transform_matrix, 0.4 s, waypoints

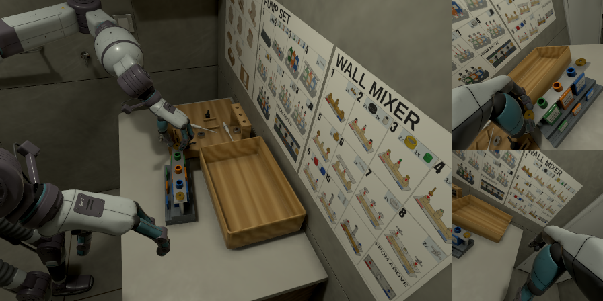R 613 -353 1210, 1 0 -100, 100 0 1, 119, tips 21 -14 152, 30 130 154, 6 130 154. L 689 127 1029, -2 -1 -100, -97 24 2, 20, tips 22 -38 153, 34 -80 155, 8 -79 155. Camera 765 -637 1711, 10 72 -69, 99 -11 2
right matrix: -0.001 1.000 0.006 0.613 1.000 0.001 0.001 -0.353 0.001 0.006 -1.000 1.210; gripper: 0.119; thumb: 0.021 -0.014 0.152; index: 0.030 0.130 0.154; middle: 0.006 0.130 0.154
left matrix: -0.239 -0.971 -0.018 0.689 -0.971 0.240 -0.007 0.127 0.011 0.015 -1.000 1.029; gripper: 0.020; thumb: 0.022 -0.038 0.153; index: 0.034 -0.080 0.155; middle: 0.008 -0.079 0.155

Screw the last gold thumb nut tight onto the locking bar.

right matrix: -0.001 1.000 0.006 0.613 1.000 0.001 0.002 -0.354 0.002 0.006 -1.000 1.210; middle: 0.006 0.130 0.155
left matrix: 0.579 -0.815 -0.019 0.690 -0.815 -0.579 -0.005 0.125 -0.007 0.019 -1.000 1.028; gripper: 0.027; thumb: 0.022 -0.036 0.153; index: 0.034 -0.083 0.155; middle: 0.009 -0.079 0.155
